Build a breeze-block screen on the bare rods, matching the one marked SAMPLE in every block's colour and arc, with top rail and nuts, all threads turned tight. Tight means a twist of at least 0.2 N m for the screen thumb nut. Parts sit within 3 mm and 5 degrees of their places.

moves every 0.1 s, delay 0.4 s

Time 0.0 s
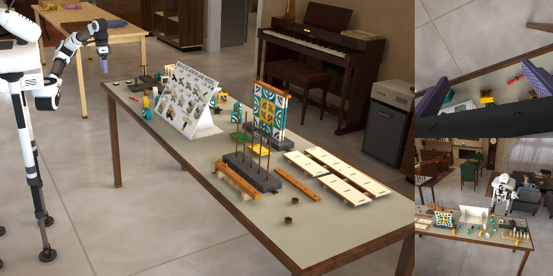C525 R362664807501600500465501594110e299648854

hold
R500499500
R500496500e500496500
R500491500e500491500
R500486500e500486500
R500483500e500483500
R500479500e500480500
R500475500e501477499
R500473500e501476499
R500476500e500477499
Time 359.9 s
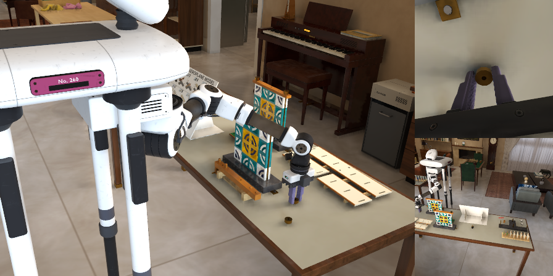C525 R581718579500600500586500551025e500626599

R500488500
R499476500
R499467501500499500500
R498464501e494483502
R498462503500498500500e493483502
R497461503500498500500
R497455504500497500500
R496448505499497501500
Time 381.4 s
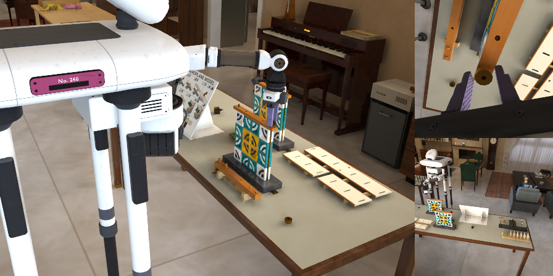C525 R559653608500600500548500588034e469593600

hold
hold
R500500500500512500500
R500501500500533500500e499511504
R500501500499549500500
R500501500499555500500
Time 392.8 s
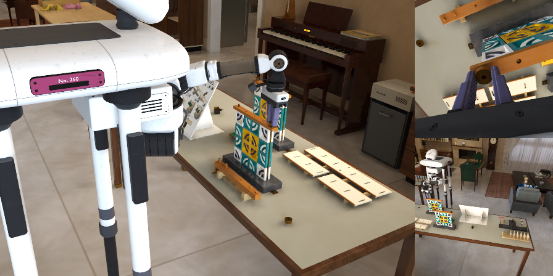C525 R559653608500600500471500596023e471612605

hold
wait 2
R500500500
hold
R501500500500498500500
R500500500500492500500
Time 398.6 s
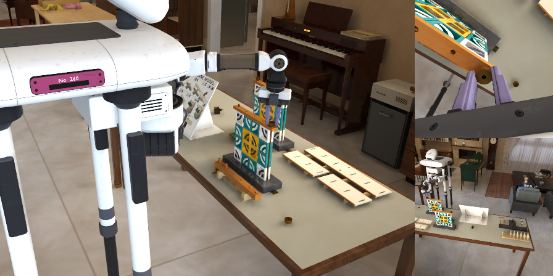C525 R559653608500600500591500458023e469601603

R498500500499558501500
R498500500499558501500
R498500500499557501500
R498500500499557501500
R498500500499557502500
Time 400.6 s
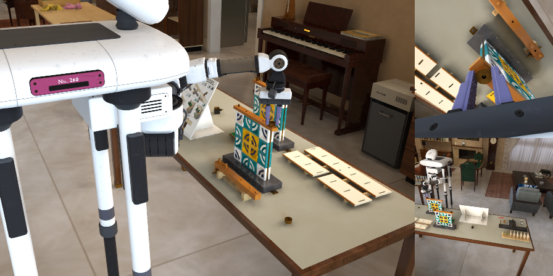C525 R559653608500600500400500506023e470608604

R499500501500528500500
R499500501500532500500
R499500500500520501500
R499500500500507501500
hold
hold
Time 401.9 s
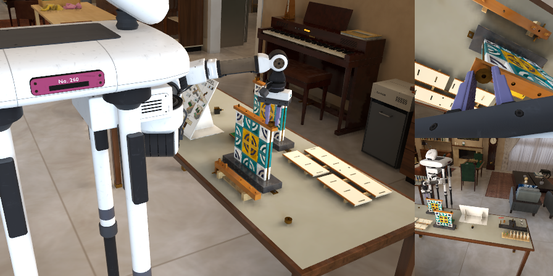C525 R559653608500600500408500539025e470609604

hold
R501491496500495500506e502487498
R502484490500489500500e501474495
R504491480500478500500
R505508471500468500500
R508525464500460500500
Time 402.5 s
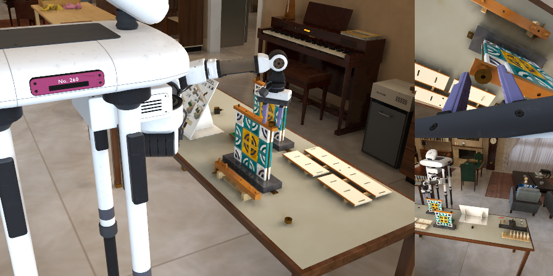C525 R559652608500600500407500537042e470608604

R509533461501455500500
R509538457501451500500
R509541455501449500500
R509543454501447499500
R509543454501447499500
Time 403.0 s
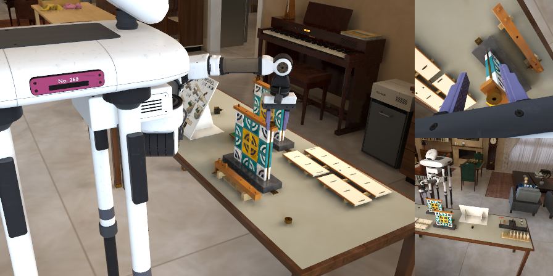C525 R562659591500600500404500473048e473602603

R509542454500448499500
R510541456500450499500
R509537462501456499500
R507531469501463499500e524515496
R505526475500471499500
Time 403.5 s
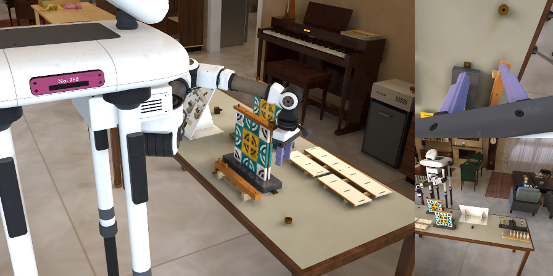C525 R566679570499600500454500411048e484605602

R504523480500476499500
R504523483500480499500
R503524484500482499500
R502524489500487500500
R501522494500492500500
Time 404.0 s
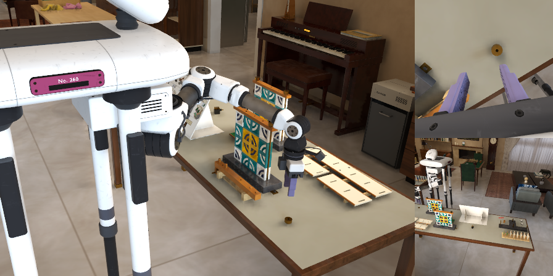C525 R570695553500600500517500401048e496612600

R501514498
hold
hold
hold
R499510499501500500494
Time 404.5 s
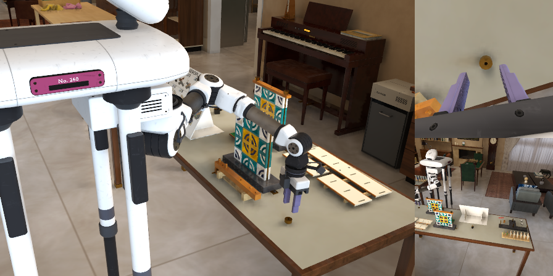C525 R570705549500600500533500405048e501618599

R499520498
R499524497
R500521499
R500518500
R500516500
R500510500
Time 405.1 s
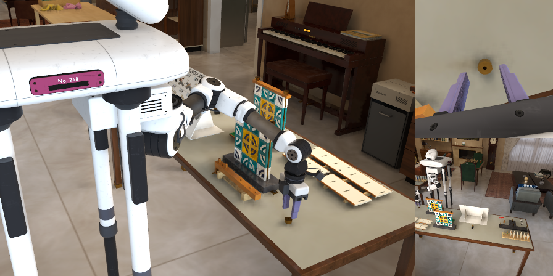C525 R570711548500600500532500405042e502621598

hold
hold
hold
R500500500500501500460
R500500500500501500460
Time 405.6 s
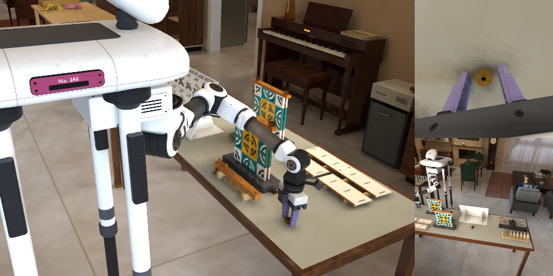C525 R570718548500600500533500405042e503625598

R500500500500500500460
hold
R500500500500500500468
hold
hold
hold
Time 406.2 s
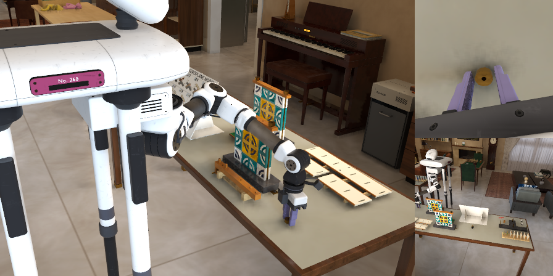C525 R570718548500600500532500405025e503625598

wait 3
R499488501500499500500
R499476502500498500500
R498466505500496500500
R497464508500493500500
R496463512500491500500
R495462515500489500500
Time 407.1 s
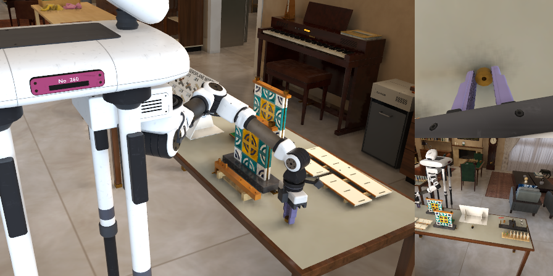C525 R570713549500600500533500406024e502622598

R494456519500485500500
R492449523500481500500
R491443527500479500500
R490441528500478500500e470472501
R490441529500477500500
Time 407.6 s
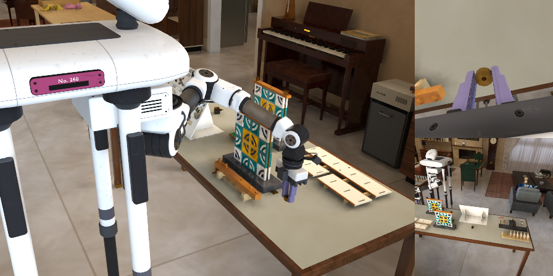C525 R568694555500600500549500413024e494610600

R490442530500476500500
R489444534500474500500e473484499
R487448539500470500500e473491500
R484458547499464500500e472490498
R482467554500459500500e473487496
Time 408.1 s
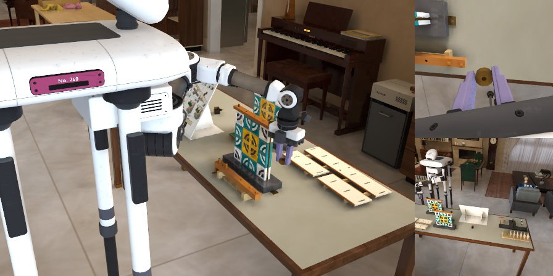C525 R563665570500600501579500438024e479596600

R481479559500456500500e476502501
R480488562501453500500e479506502
R480496565501452500500
R479498565501452500500
R479500564501452500500
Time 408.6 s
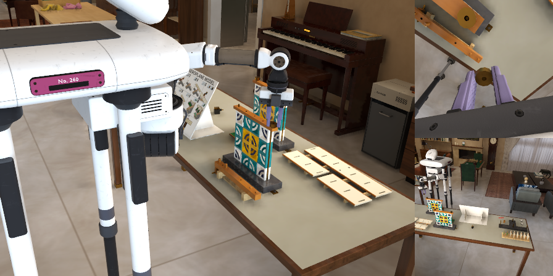C525 R555645595500600500600500498024e465592600

R479500563501452500500
R481500561501454499500
R483500556501458499500
R486500545501465500500
R489501535501473500500
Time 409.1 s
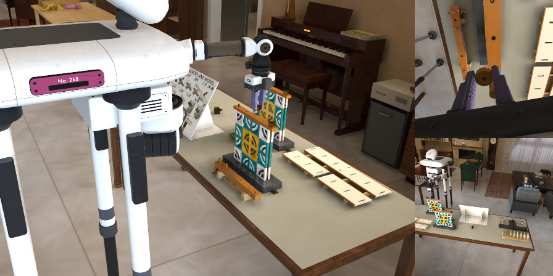C525 R543644630500600500561500579024e459591599

R491503529501478500500
R492506526500480500500
R494510521500484500500
R496513515500489500500
R498509508501494500500
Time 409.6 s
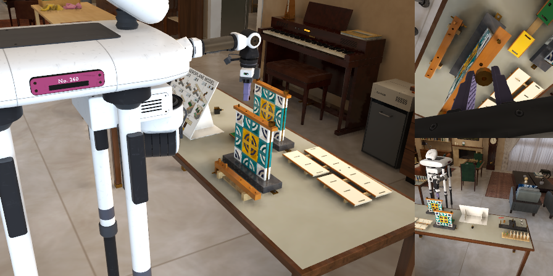C525 R537645651500600500512500599024e462592600

hold
hold
hold
R500500500
hold
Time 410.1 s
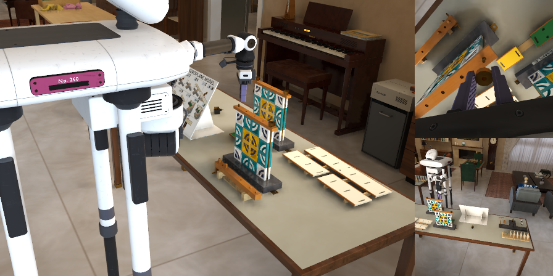C525 R535649656500600500497500600024e464595601

hold
R495502501
R490505501499500500500
R490506501
R494506501
R498505501
R499504500
R500503500
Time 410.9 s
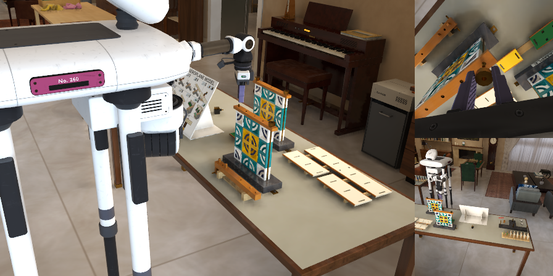C525 R532650656500600500498500600024e461595601

R500504500
R500505500
R500505500
hold
hold
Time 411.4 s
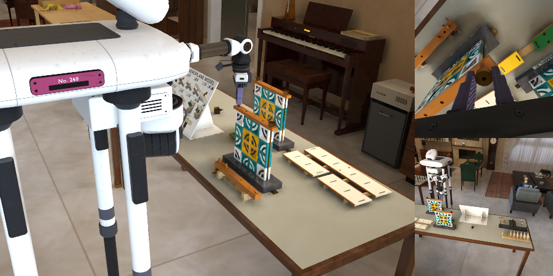C525 R532653656500600500498500600024e461596601

hold
R500502500
R501503500500504500500
R501504500500522500500
R501504500500542500500
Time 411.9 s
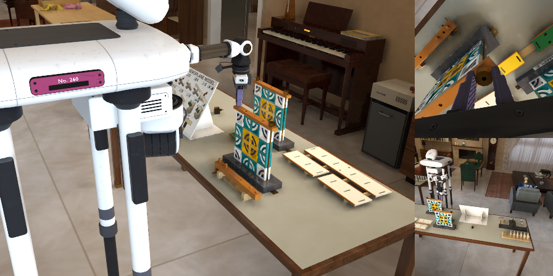C525 R532654656500600500498500600024e461597601

R500504500500553500500
R500504500500555500500
R500504500500556500500
R500504499500556500500
R500504499499556500500
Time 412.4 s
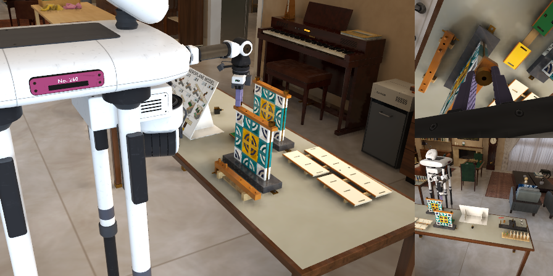C525 R532654656500600500543500590023e460598602

R500504499499556500500
R500504499500557500500
R499504499499557500500
R499504499499556501500
R499504499499556501500
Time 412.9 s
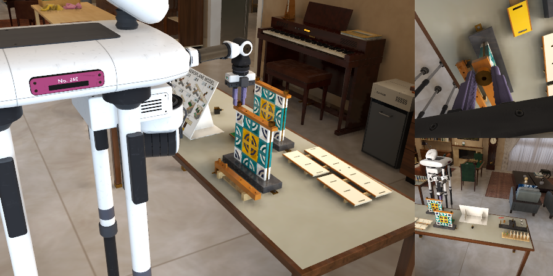C525 R532654657501600500599499517023e460601603

R499504499499556501500
R499504499499556501500
R498504499499556501500
R498504499499556501500
R498504499499556501500
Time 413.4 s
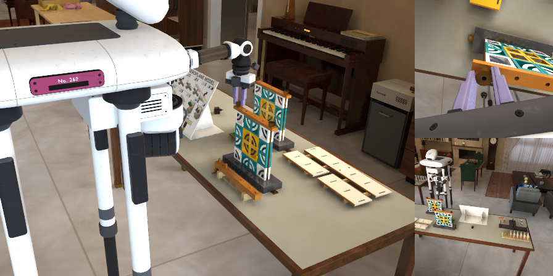C525 R532654657501600500569500428023e460604603

R498504499499556501500
R498504500499557501500
R498504500500557501500
R498504500500556501500
R498504500499556501500
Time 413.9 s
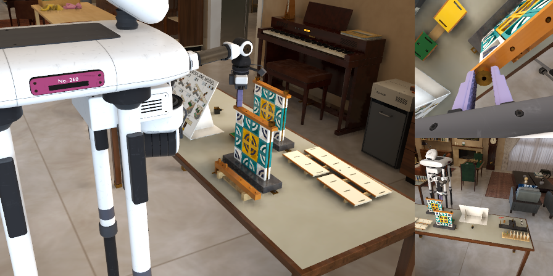C525 R532654656501600500480500402023e460606604

R498504500499556501500
R499504500500556501500
R499504500500556501500
R499504500499556501500
R499504501499556501500
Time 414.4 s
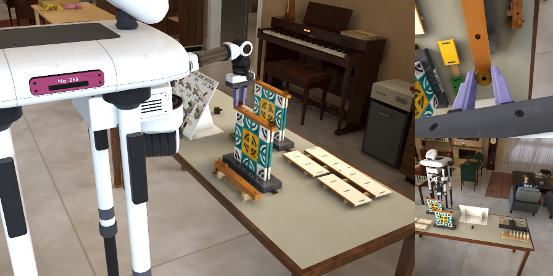C525 R532654656501600500408501461023e460607604

R499504500500553500500
R499504500500535500500
hold
hold
hold
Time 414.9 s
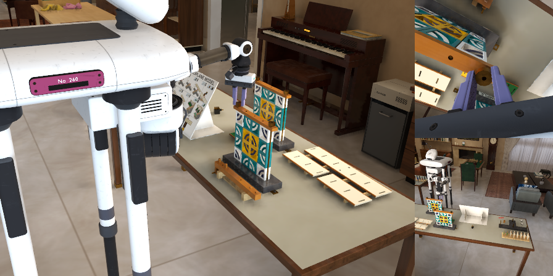C525 R532654656501600500415501552023e460609604

R500504500499501501511
hold
hold
R500502500500500500500
R499499500500495500500
R499497500500488500500
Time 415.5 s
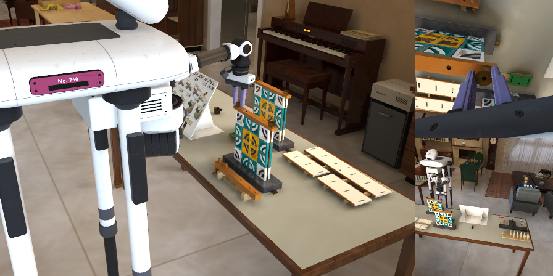C525 R532655656500600499422500563033e460609604

R500497500500475500500
R501499500501458500500
R500500500501446500500
R500500500500442500500
R500500500500442500500
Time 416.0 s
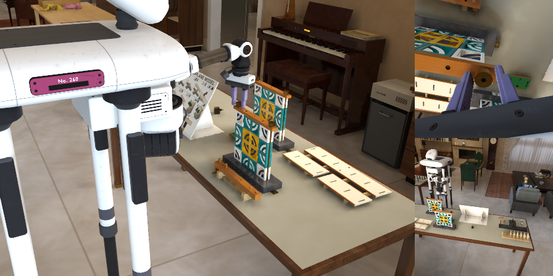C525 R532654656500600499416500554034e460608604

R500500500500441500500
R500500500500441500500e500500500
R500500500500441500500
R500500500500442500500
R500499500500442500500
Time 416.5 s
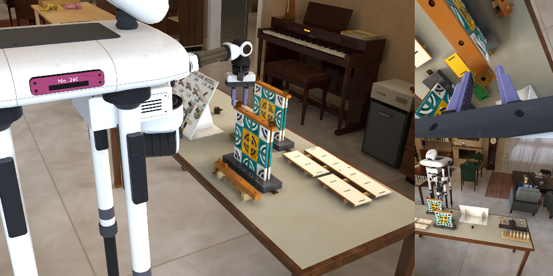C525 R532654656500600500406500465034e460607604

R500500500500441500500
R500500501500441501500
R500500500500441501500
R500500500501442500500
R499500500501442500500
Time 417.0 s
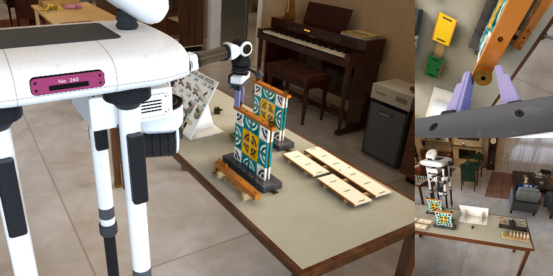C525 R532654656501600499492500400034e460606604

R500500500501441500500
R500500500500441500500
R500500500500442500500
R500500501500442500500e501498500
R500499500500441500500
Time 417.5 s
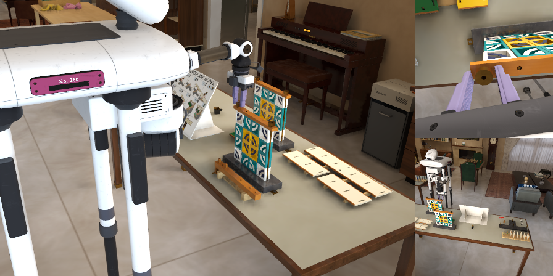C525 R532654656500600500581500441034e460603603

R500500500500441500500
R500500500501441500500
R500500500501442500500
R500500500500442500500
R500499500500441500500
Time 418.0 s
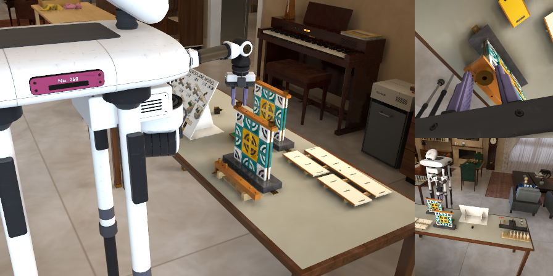C525 R532654656500600499592500539034e460601603

R500500500500441500500
R500500500500454500500
R500500500500475500500
hold
hold
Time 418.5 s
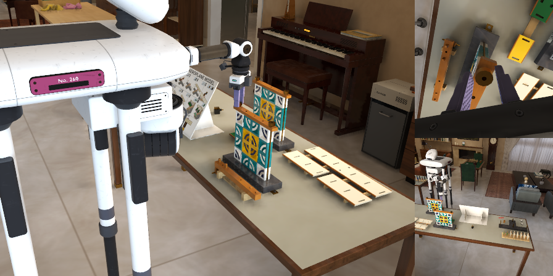C525 R532654656500600500525500597034e460597602

R500500500500501500466
hold
hold
hold
hold
